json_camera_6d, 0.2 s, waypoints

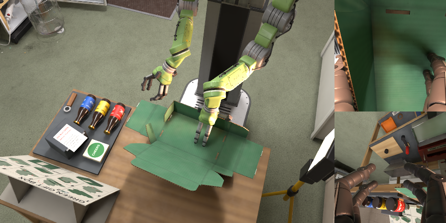R -79 -87 1449, -53 68 50, 60 72 -34, 50, tips 19 -33 146, 18 33 147, -18 33 146, -18 -33 147. L 168 75 1324, -2 60 80, -41 72 -55, 126, tips 18 74 146, 18 -74 146, -18 -73 147, -18 74 147. Base. Camera 1910, -1 -56 -83
{"right": {"position": [-0.079, -0.087, 1.449], "rotation": [0.591, -0.123, 0.797, 0.604, 0.723, -0.336], "gripper": 0.050, "thumb": [0.019, -0.033, 0.146], "index": [0.018, 0.033, 0.147], "middle": [-0.018, 0.033, 0.146], "ring": [-0.018, -0.033, 0.147]}, "left": {"position": [0.168, 0.075, 1.324], "rotation": [0.911, 0.338, -0.236, -0.412, 0.723, -0.555], "gripper": 0.126, "thumb": [0.018, 0.074, 0.146], "index": [0.018, -0.074, 0.146], "middle": [-0.018, -0.073, 0.147], "ring": [-0.018, 0.074, 0.147]}, "base": [0.000, 0.000, 0.000]}

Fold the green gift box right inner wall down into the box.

{"right": {"position": [-0.086, -0.065, 1.481], "rotation": [0.535, 0.029, 0.844, 0.530, 0.767, -0.362], "gripper": 0.050, "thumb": [0.019, -0.033, 0.146], "index": [0.018, 0.033, 0.147], "middle": [-0.018, 0.033, 0.146], "ring": [-0.018, -0.033, 0.147]}, "left": {"position": [0.170, 0.079, 1.335], "rotation": [0.907, 0.346, -0.241, -0.422, 0.748, -0.513], "gripper": 0.117, "thumb": [0.017, 0.067, 0.149], "index": [0.018, -0.073, 0.146], "middle": [-0.018, -0.074, 0.146], "ring": [-0.018, 0.064, 0.150]}, "base": [0.000, 0.000, 0.000]}
